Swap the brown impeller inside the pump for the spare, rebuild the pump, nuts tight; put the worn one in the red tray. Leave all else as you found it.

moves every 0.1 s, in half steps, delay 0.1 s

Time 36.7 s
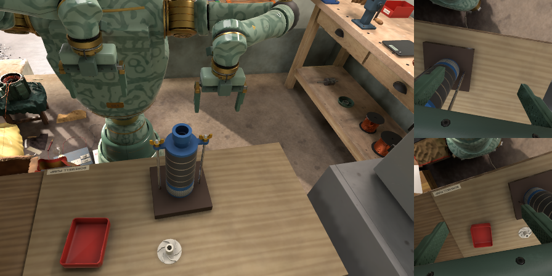C548 R444610384500600499599501515110e373548379 L522627395500600501599500514110e568577452

hold
B499502501
B496507502
L501500502 B493514503
B489520505
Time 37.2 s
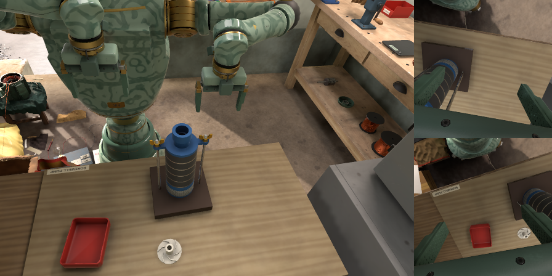C548 R446610385500600500599500515110e374548380 L524627397500600501599500515110e569577453

B486525507
B483530508
R499498503 B480535509
B479537510
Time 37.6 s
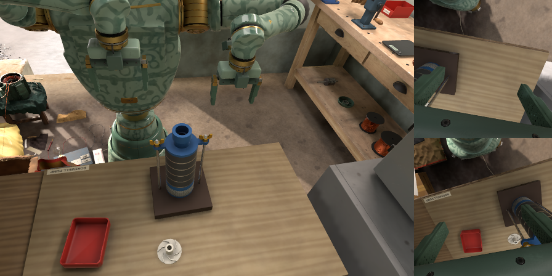C548 R458610393500600500599500517110e385548386 L536627407500600501599500517110e578577463

B479538510
B479537510
B480535510
B482533509
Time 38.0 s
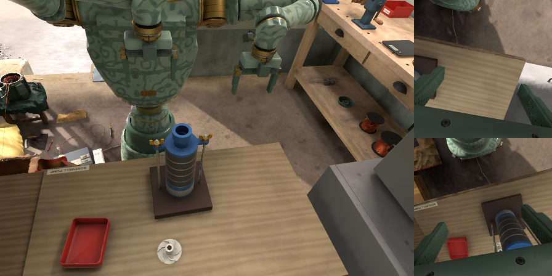C548 R477610407499600499598501521110e406548399 L554627424500600501598500520110e596577483

B484529508
B487523506
B491517505
B495511503
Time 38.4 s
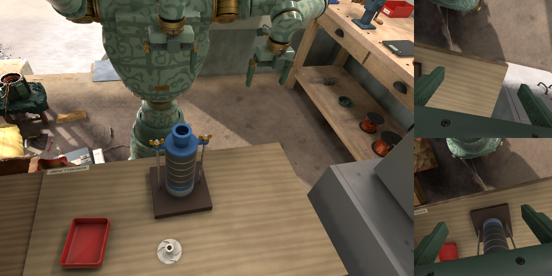C548 R488610415499600499597501522110e415548405 L564627433500600501598500522110e604577492

hold
hold
L497498499
hold
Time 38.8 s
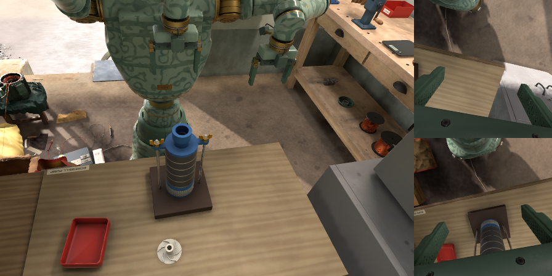C548 R489610416500600499597501523110e418548406 L566627434500600501597500522110e607577494

hold
hold
hold
R498500497500498500460 L496498498500502500460
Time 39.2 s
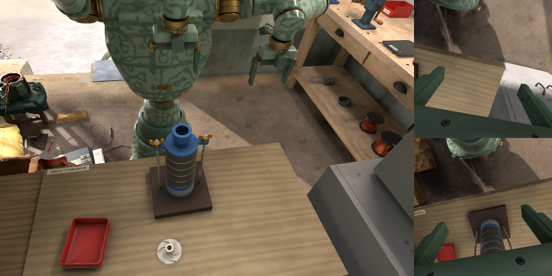C548 R489610416500600499597501523110e418548406 L566627434500600501597500522110e607577494

R497498481500484500460 L484492480500514500460
R495496465500470500460 L470486463500528500460
R493496454500464500486 L461484449500536500486
R492496452500462500500 L457482444500538500500
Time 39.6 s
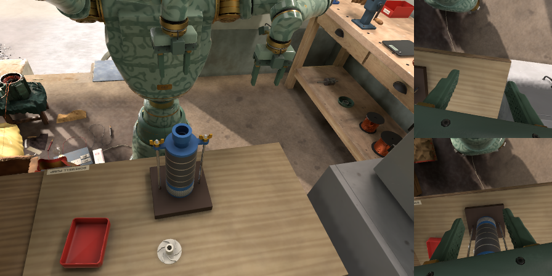C548 R488610410499600500592501540056e417552404 L560624427500600501600500505070e604572485

R491496455499462498500 L457482447500538500500
R491496455499462498500 L458480449499538498500
R493496454500462500500 L458480449497538499500
R493496454500462500500 L457482447498538501500
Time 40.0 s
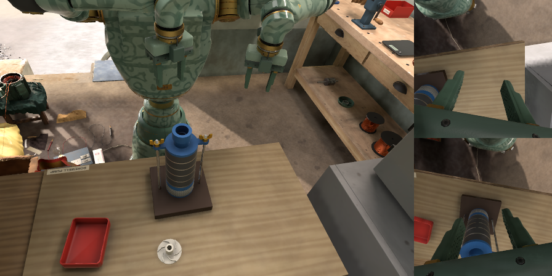C548 R487609400500600500577500564056e414558400 L551621415501600501597500477056e598566471

R493496454499462498500 L459482446498538501500
R493496454499462498500 L459482446500538500500
R493496454498462501500 L459482446500538500500
R493496454498462501500 L459482446498538501500
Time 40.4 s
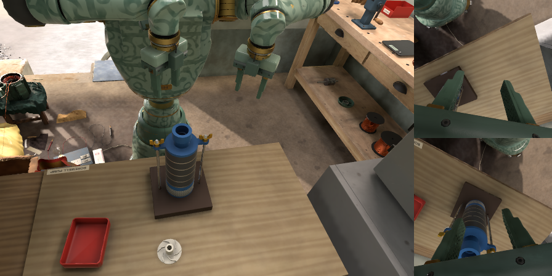C548 R485608391501600500558500581056e414562398 L543618405500600501588500453056e593565461

R494496456500462500500 L459480446497538499500
R494496456499462498500 L457480447497538499500
R491496455499462498500 L457482447499538498500
R491496455498462501500 L457482447500538500500
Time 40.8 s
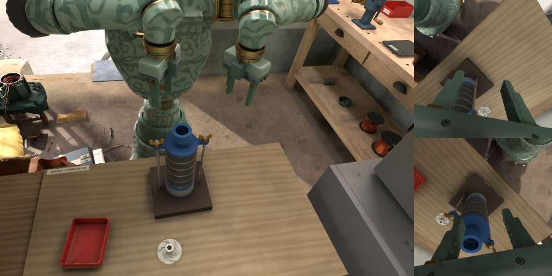C548 R484608381501600500533500595056e414567397 L533614393500600500571500430056e584564449

R493496454498462501500 L459482446498538501500
R494496456500462500500e517528493 L459482446498538501500
R494496456499464498500e517528493 L459480446497538499500
R493498454499464498500 L457482447497538499500
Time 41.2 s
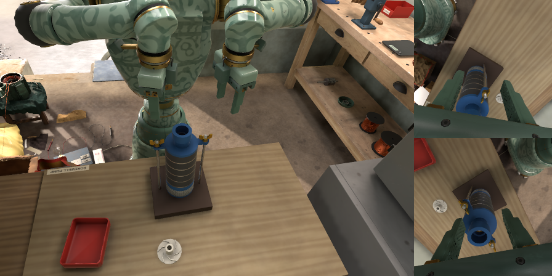C548 R482607370500600501501499600056e418573395 L523610380500600501545501411056e569565436

R491496455497462499500 L457482447497538499500
R494496458498464501500 L461482449500534500500
R496498476500478500500 L476488468500522500500
R499498491 L492496488497508499500
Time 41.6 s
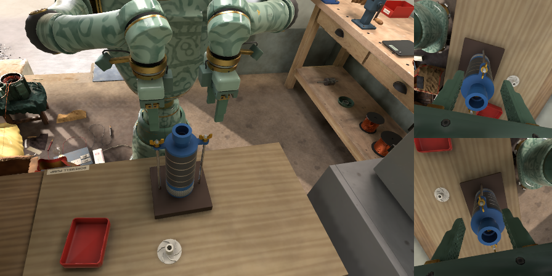C548 R481607361500600501478499597056e422576395 L515607370500600501523501403056e555566429

L501498502
hold
hold
R498500501
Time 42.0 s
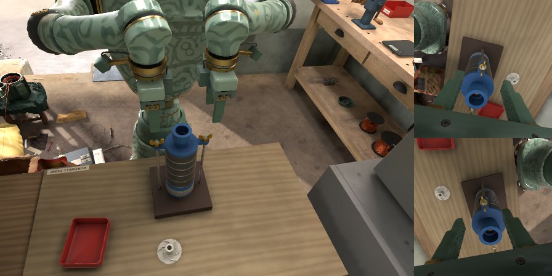C548 R481606361500600501477499597056e422576395 L515607370500600500523500403056e556566429

R498512508498500501460 L496512505500500500460
R496534519498500501460 L487538513500500500460
R495556528500502500461 L479562519500500500460
R492570527 L477572520500500500484
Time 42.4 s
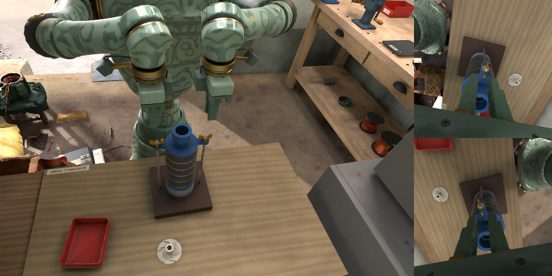C548 R480613364500600500478500598000e418580394 L513614372500600500522500403000e558570429

R493572522 L482572517
R496560512500500500500 L490564510
R493540497 L489544495
R483518482 L477518480
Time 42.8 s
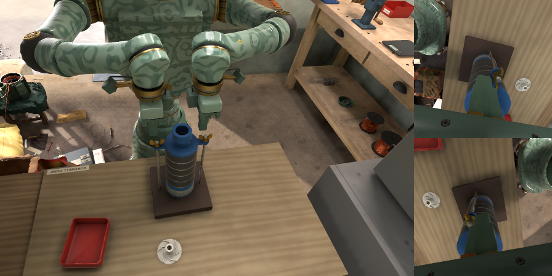C548 R479625367500600500478500598000e414588393 L510627374500600500522500403000e560576428

R479504476 L475502474
R488498479 L487498480
R500498486 L501498487
R509498489 L508498487
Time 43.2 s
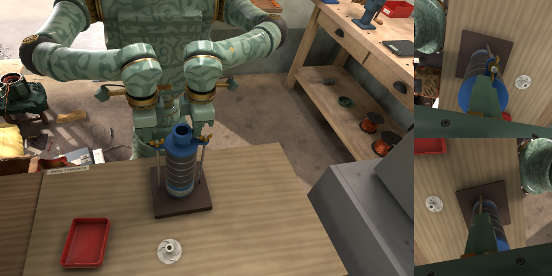C548 R476627363500600500478499598000e414590393 L507628370500600500522500403000e554579425

R516498477e527506501 L515498475
R524498460 L524496460
R534498465 L534496465
R545498489 L546498486
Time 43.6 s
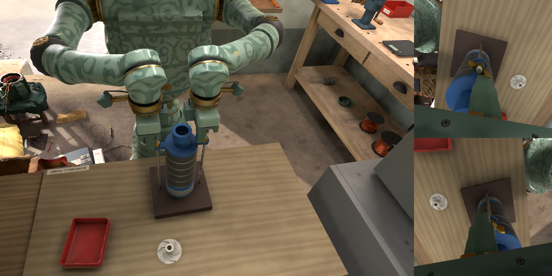C548 R480627357500600501478499598000e419591393 L510628365500600501522501403000e552579425

R547496516 L548498514
R540496538 L540498538
R518498551 L518498551
R487498552 L487498552
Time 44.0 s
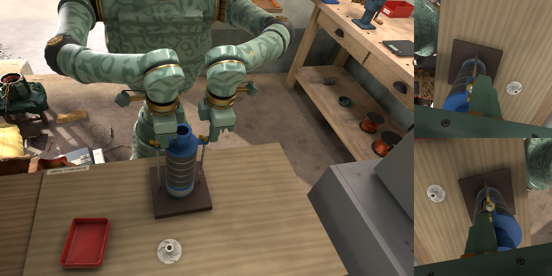C548 R488627362499600500478500598000e425590394 L518628369500600499523499403000e562579428

R461496539 L464498539
R448496516 L450498519
R451498488 L450498490
R461500464 L458498466
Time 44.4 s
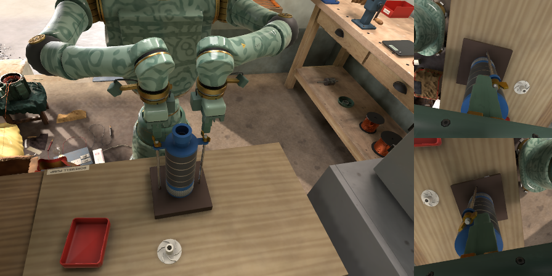C548 R479626366500600500478500598000e414590393 L510628373500600500523500403000e559578427

R485498452500500500500 L480498453
R511498449 L510498450
R533500463 L536498464
R550500488e561504507 L550500485
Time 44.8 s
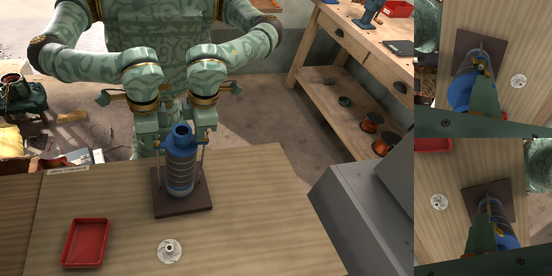C548 R480626357500600500478500598000e420590394 L510628364500600500522501403000e551579424

R551498514 L551498511
R542498537 L541498535
R519498550 L518500548
R490498553 L490500553
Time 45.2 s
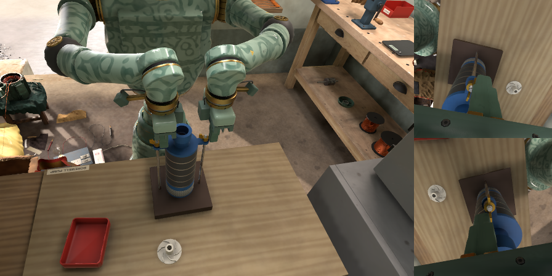C548 R488626362500600499478501598000e425590394 L518628369500600499523499403000e561579428

R465498541 L466498542
R449496518 L450496522
R448498492 L449498493
R458500466 L459498468
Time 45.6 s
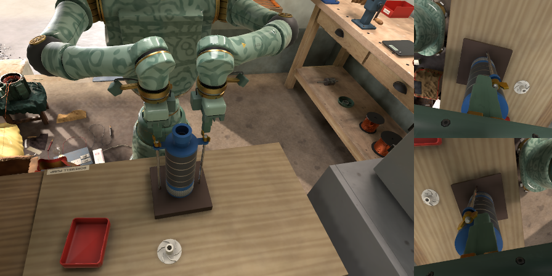C548 R480626366500600499478501598000e415590393 L510628374500600500523500403000e559578428

R482500452 L477498452
R508500448 L507498449
R534500460 L534500460
R549500484 L551500482
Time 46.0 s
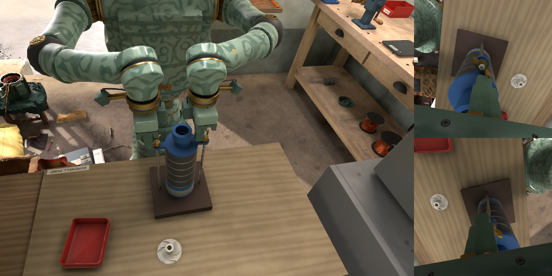C548 R478626358500600500478500598000e417591393 L509627365500600501522501403000e551579425

R552498513 L552498508
R543496539 L542498534
R521496549 L521498549
R493498551 L493498553
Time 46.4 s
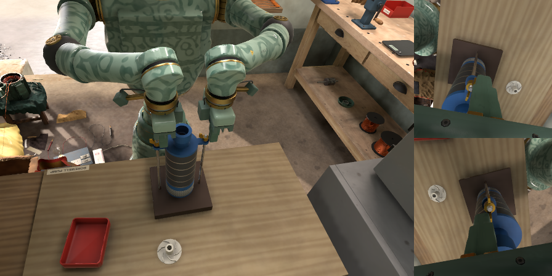C548 R487626362500600499478501598000e425589394 L518628369500600499523500403000e561579428

R469498543e454508493 L469498543
R450498522 L451498524
R449498493 L448498494
R459498468 L456498467
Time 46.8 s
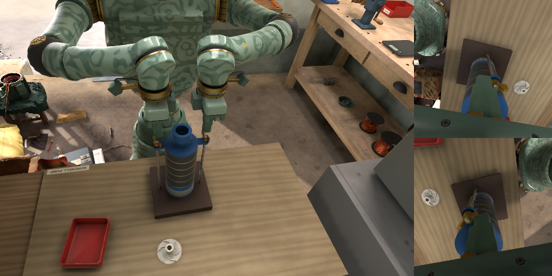C548 R480626366500600499478501598000e415591393 L511627374500600499523499403000e560578428

R479498454 L476498454
R506500448 L505498451
R530500458 L531498460
R548500482 L549500479
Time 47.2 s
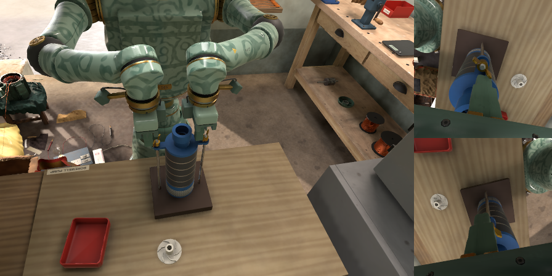C548 R478626358500600500478500598000e417591393 L509627365500600500522501403000e551579425

R553498510 L553498507
R545496535 L544498533
R523496548 L523498548
R494498552 L494498552
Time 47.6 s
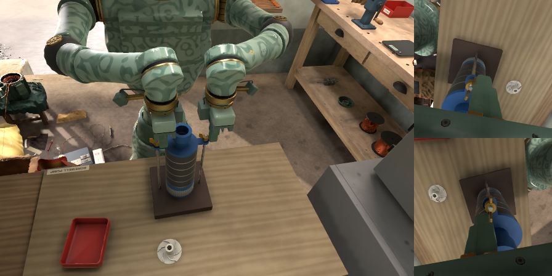C548 R488626362500600499478501598000e425590394 L518627369500600499523500403000e561579428

R469498543 L469498543
R451496524 L452498525
R449498496e454508497 L448498499
R457500469e477510499 L455498470
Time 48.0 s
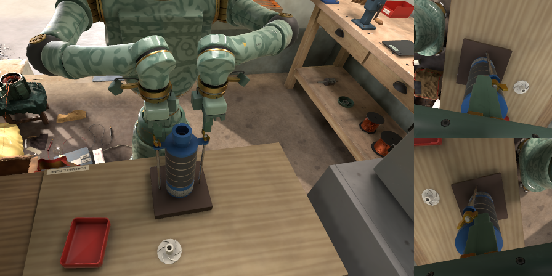C548 R480625367500600499478501598000e415590393 L511627374500600499523499403000e560578428

R476500454e503506501 L474498455
R504500449e537504501 L504498449
R532500461e554500505 L531500460
R549500484 L548500482
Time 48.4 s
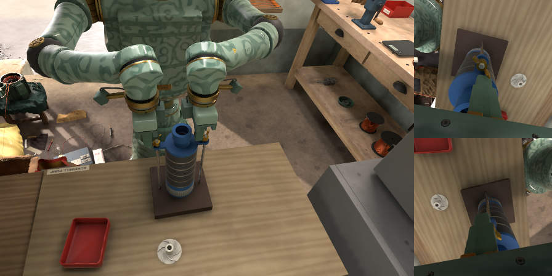C548 R479626357500600500478500598000e420591393 L510627364500600501522501403000e551579424

R549498505 L551498507
R542498527 L540498526
R524488525 L520490523
R504472502 L504472502
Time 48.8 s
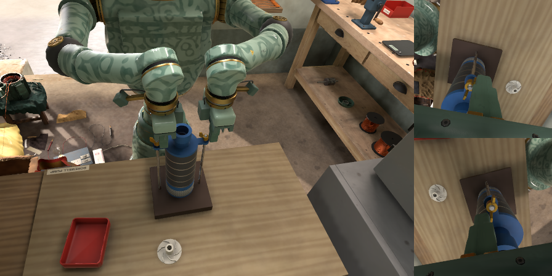C548 R488625360500600500478500598000e427590394 L518627367500600500522500403000e558580427

R487468492500500500536 L490466492500500500536
R479478502 L481478503
R477490513 L478490515
R478496517 L477498520
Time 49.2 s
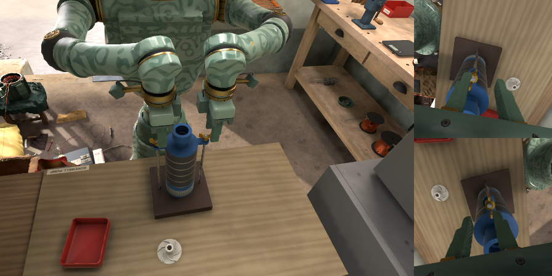C548 R485620359500600500478500598036e426587394 L516622367500600500522500403036e557576427

R482500517 L481502515
hold
hold
hold
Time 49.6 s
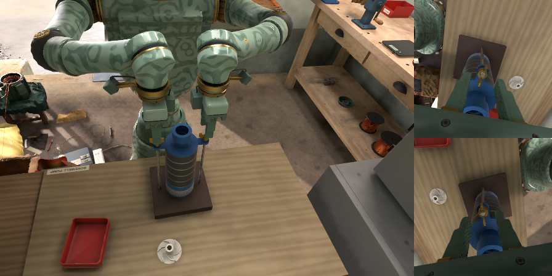C548 R482620362500600500478500598036e421587393 L513622369500600500523500403036e557576427

L499500503
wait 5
R499498503
hold
hold
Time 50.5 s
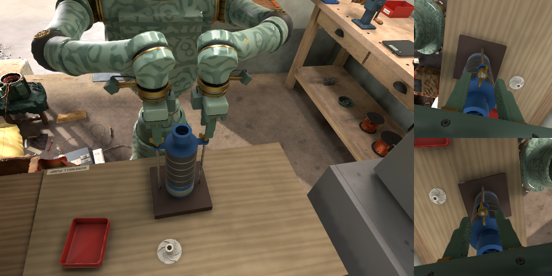C548 R482620362500600500478500598036e421587394 L513622369500600500523500403036e557576427

hold
R498516501500506500500 L498512501502516499500
R498534501500512500500 L497528499502528499500
R498536501 L499536498500520500500
R500526500 L500534500
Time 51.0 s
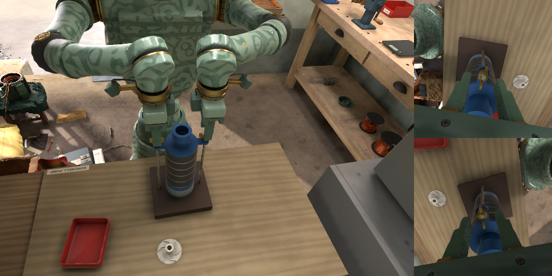C548 R482625362500600500483500599036e420590393 L512626369500600501510501401036e557580426

R501512502 L501520502499502498500
R499504503
hold
hold
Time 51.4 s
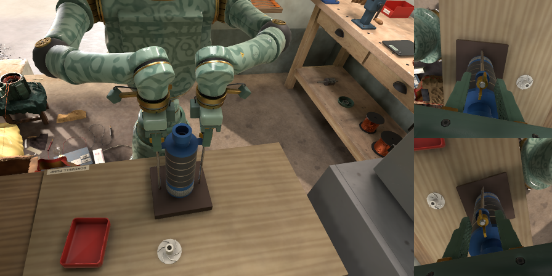C548 R482628362500600500483500599036e419591393 L513630369500600500509500400036e557582426

R501498502500500500464 L498500501500500500464
hold
hold
hold
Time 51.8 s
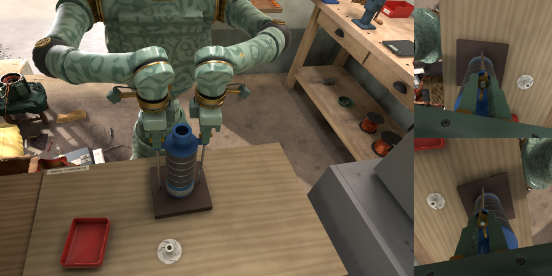C548 R482628362500600500483500599015e420591393 L512630369500600500509500400015e557582426

R499494503 L501494502
R498474501 L501472502
R496452501500498500500 L506452501498502501500
R486454493500490500500 L516456502500510500500
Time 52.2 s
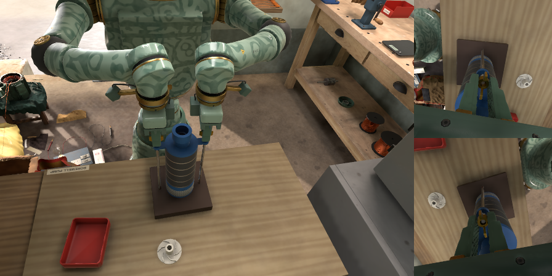C548 R482623362500600500483500599015e420588393 L513625369500600500508500400015e557579427

R473474485500478500500 L530474501500518500500
R464500479500470500500e480520499 L542500498500528500500
R460520476500464500500e477538499 L551520497500534500500
R461532478500462500500e473532499 L550536500500538500500
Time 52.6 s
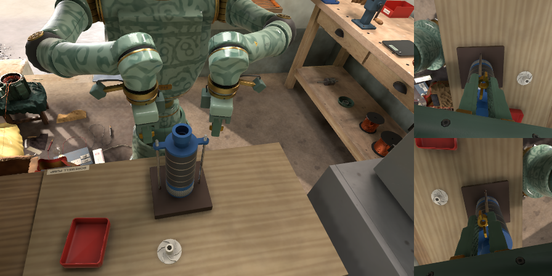C548 R475621358500600500463500593015e416590393 L521624368500600500489500401015e562580428

R465536480500460500500e471526500 L546544500500538500500
R469538482499460498500e478536500 L540546499501538497500
R472544483497462499500 L535550498501538497500
R473546485498462501500 L532552498500538500500
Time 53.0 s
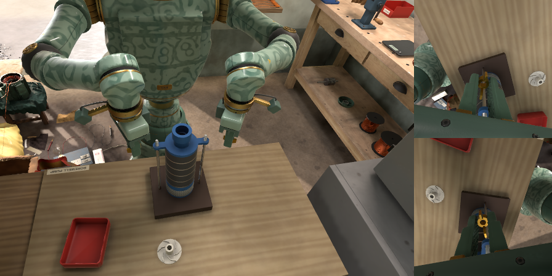C548 R468630353501600500438501578015e411598393 L530634368501600500461500408015e567590430

R474548486498460501500 L532556500500540500500
R475548488500460500500 L532558500499540498500
R478550489500462500500e488538508 L529558500499538498500
R478552489500462500500e490536510 L526560499500538500500
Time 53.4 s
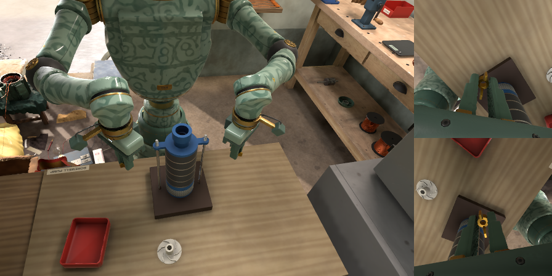C548 R463641350500600500417500557015e409607395 L537647368500600500436500423015e570600432

R481552489498460501500e493540512 L525560498500538500500
R481554489497460499500 L523560499500538500500
R481554489499462498500 L522554500500534500500e505530511
R482554491500462500500 L513534501499520498500
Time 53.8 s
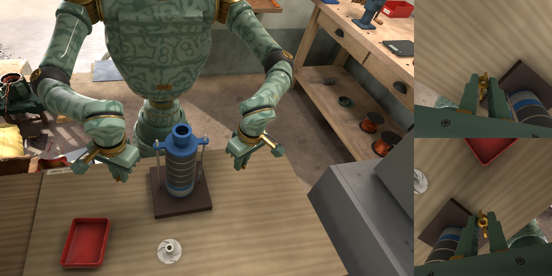C548 R459651348500600500406500533015e408614396 L542659368500600501419500441015e570608434

R483550492498464501500
R489530495498478501500
R494510499500492500500
hold
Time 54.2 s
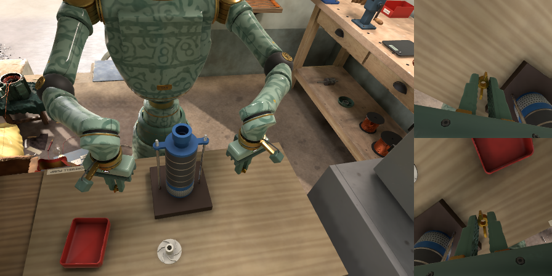C548 R456660346500600500401500513015e409621399 L543661368501600500416500446015e571610435

hold
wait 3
L499496503500502500500
hold
L500498500
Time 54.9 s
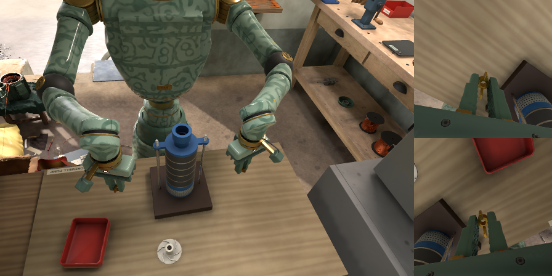C548 R456660347500600500401500513015e409621399 L543661368501600500416500446015e571609435

hold
R500504500 L500504500
R500528500 L499528503
R501558502 L499558503
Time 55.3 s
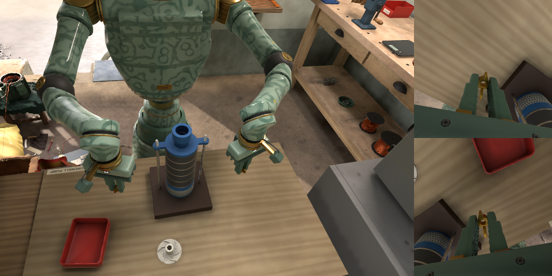C548 R456662346500600500401500513015e409622399 L543664368501600500416500446015e570611435

R501586502 L500586500498500501500
R501600502 L501600497
R500592500497498499500 L502592499
R498574501 L500574500500498500500
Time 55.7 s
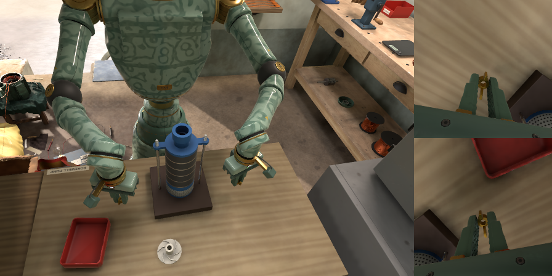C548 R456682346500600501401500513015e411630403 L543683368500600500416500446015e566620436

R499552503 L500552500
R498532501 L500534500
R500516500 L501516502
R500504500500500500521 L501504502498500501521
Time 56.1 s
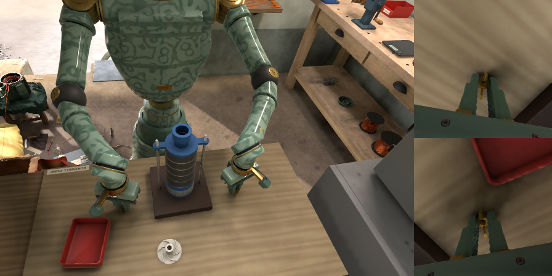C548 R456689346500600500401500512015e412632405 L543692368500600500416500446015e564624436

hold
R501502502 L500500500500500500500
hold
R501496502 L500494500
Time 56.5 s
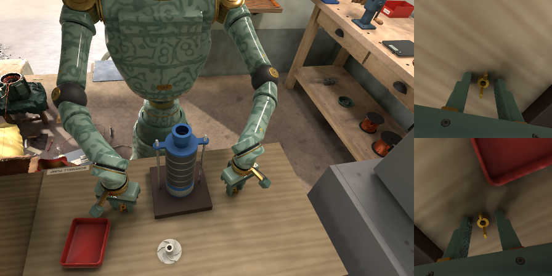C548 R456690346500600500401500512036e413632405 L543692368500600500416500446036e564624437

R501472502 L500470500
R498444501 L499442503
R498422504497500499500 L498420508496502498500
R497412509496498501536 L500412514491506494506
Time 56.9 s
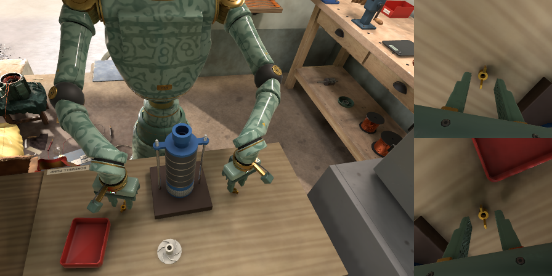C548 R456680347500600499401500512036e410630403 L543681368500600498416499446036e568620437

R497402521489496502500 L504408524483510490500
R495398532484492501500 L506408534475512485500
R496398537479490502500 L505410540472514483500
R500398539478490503500 L504410541470516481500
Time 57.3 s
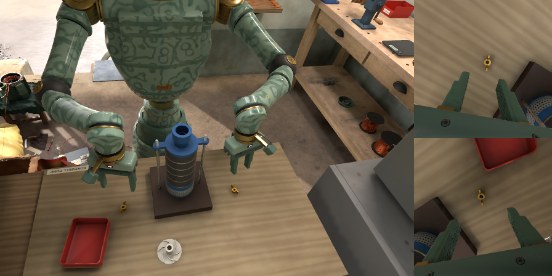C548 R455659352500599487400501507072e401625402 L544662374509598481411499453042e580614444

R505398540477490501500 L503410539470516484500
R512398540477488501500 L504412538469516487500
R521398541476488500500 L504410538467516486500
R531400542473488499500e491424480 L503408539467516486500
